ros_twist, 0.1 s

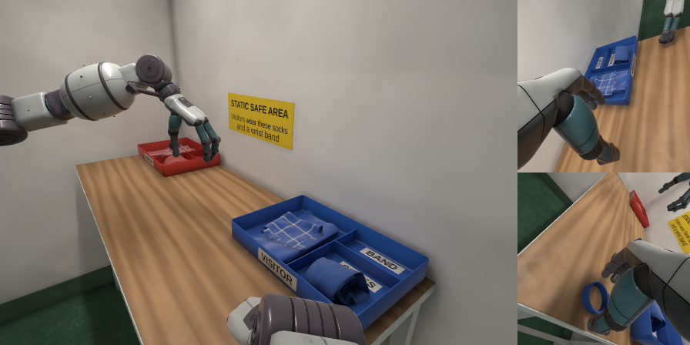R 470 -214 40, 34 1 -94, 9 100 4, 81, tips 22 7 154, 30 109 155, 6 109 154. L 579 309 231, 0 0 -100, -57 82 0, 86, tips 21 -4 153, 30 -111 155, 6 -111 155. Base. Camera 275 -446 477, 55 76 -36, 81 -58 1

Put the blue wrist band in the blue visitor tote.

right_twist: {linear: {x: 0.007, y: -0.004, z: -0.032}, angular: {x: 0.00, y: 0.00, z: 0.00}}
right_gripper: {position: 0.082}
right_thumb: {thumb_x: 0.000, thumb_y: 0.000, thumb_z: 0.000}
right_index: {index_x: 0.000, index_y: 0.000, index_z: 0.000}
right_middle: {middle_x: 0.000, middle_y: 0.000, middle_z: 0.000}
left_twist: {linear: {x: 0.000, y: 0.000, z: 0.000}, angular: {x: 0.00, y: 0.00, z: 0.00}}
left_gripper: {position: 0.087}
left_thumb: {thumb_x: 0.000, thumb_y: 0.000, thumb_z: 0.000}
left_index: {index_x: 0.000, index_y: 0.000, index_z: 0.000}
left_middle: {middle_x: 0.000, middle_y: 0.000, middle_z: 0.000}
cmd_vel: {linear: {x: 0.000, y: 0.000}, angular: {z: 0.00}}
